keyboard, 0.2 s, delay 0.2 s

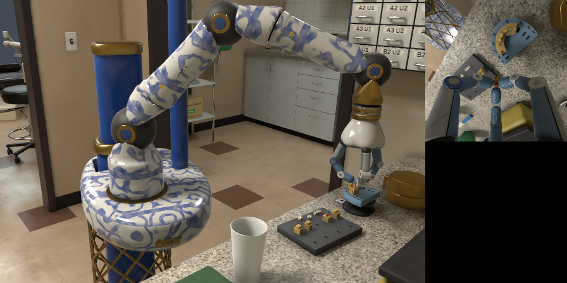R 327 367 792, -1 100 -6, 79 -3 -61, 10, tips 0 -14 133, 11 8 134, -10 5 132. Base. Camera 463, 0 32 95, 100 -1 0

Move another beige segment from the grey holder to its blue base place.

> d19 f2 w21 k1 e10 x10
